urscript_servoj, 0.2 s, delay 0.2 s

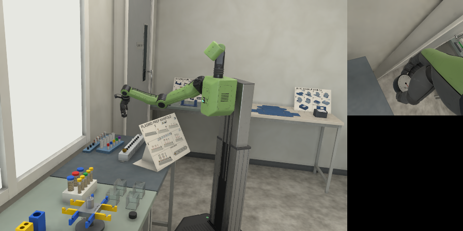R joints 45 43 58 -100 60, 514 -600 179, -10 12 -99, -5 -99 -11, 37, tips 15 22 124, 23 74 126, 6 74 125, -10 43 56. Torso joints 786. Base. Camera 1087 1702 803, -38 -89 -25, -92 38 6
servoj([0.7781, 0.7474, 1.0084, -1.7493, 1.0532])
rq_move(156)
set_thumb([0.015, 0.022, 0.124])
set_index([0.023, 0.074, 0.126])
set_middle([0.006, 0.074, 0.125])
set_ring([-0.010, 0.043, 0.056])
set_torso([0.786])
set_base([0.000, 0.000, 0.0000])

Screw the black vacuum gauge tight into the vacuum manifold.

servoj([0.7814, 0.7481, 1.0050, -1.7454, 1.0603])
rq_move(195)
set_thumb([0.016, 0.035, 0.121])
set_index([0.023, 0.067, 0.124])
set_middle([0.006, 0.067, 0.123])
set_ring([-0.010, 0.044, 0.056])
set_base([-0.060, 0.005, -0.1590])
